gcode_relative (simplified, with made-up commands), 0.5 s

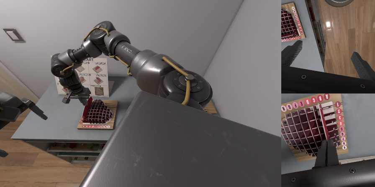R 576 -321 141, 0 0 -100, 92 39 0, 1. L 454 -55 394, 0 0 -100, 0 100 0, 110. Base. Head -66 49. Camera 83 -71 731, 27 -60 -75, -91 -41 0

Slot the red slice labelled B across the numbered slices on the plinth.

T1 G91 G1 X0.0 Y-0.1 Z-12.3 A0.0 B0.0 C0.0 S0.0
